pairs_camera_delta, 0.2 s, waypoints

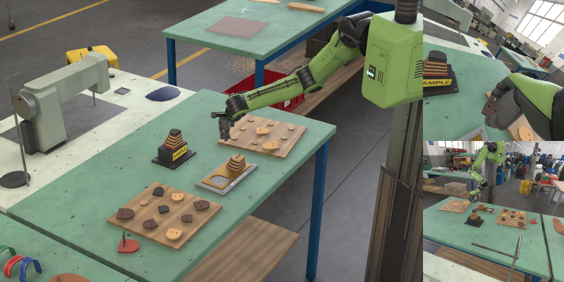R 51 -26 2402, -5 81 59, -14 -59 80, 30, tips 14 24 124, 24 68 125, 6 68 125, -10 43 56. Base. Camera 1283, -1 -87 -49

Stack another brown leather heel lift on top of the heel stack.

position x=+7 y=+10 z=-16 rotation rx=-0.2 ry=-14.1 rz=-8.6 grip=-14 thumb thumb_x=+3 thumb_y=+30 thumb_z=-10 index index_x=-2 index_y=-16 index_z=-5 middle middle_x=+1 middle_y=-14 middle_z=-5 ring ring_x=+0 ring_y=+0 ring_z=+0 | base forward=+0 left=+0 turn_left=+0.0
